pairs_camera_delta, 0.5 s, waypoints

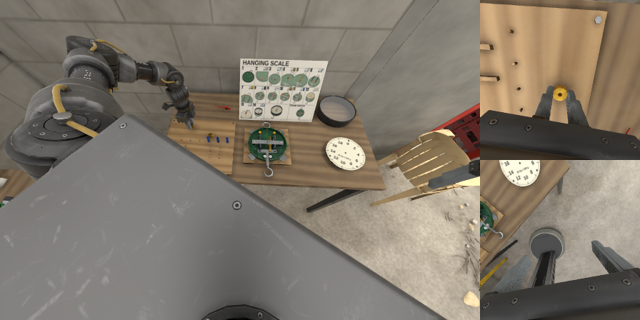R 458 77 316, 0 45 89, 83 50 -26, 110. L -269 -192 873, 0 45 89, 22 -87 44, 24. Base. Head 34 63. Camera 725, 0 -45 -89

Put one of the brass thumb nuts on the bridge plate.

R: position x=+0 y=+1 z=+0 | L: position x=+81 y=-6 z=-54 rotation rx=-0.1 ry=+0.0 rz=+0.0 grip=-24 | base forward=+0 left=+0 turn_left=+0.0 | head pan=-0.1 tilt=+0.0
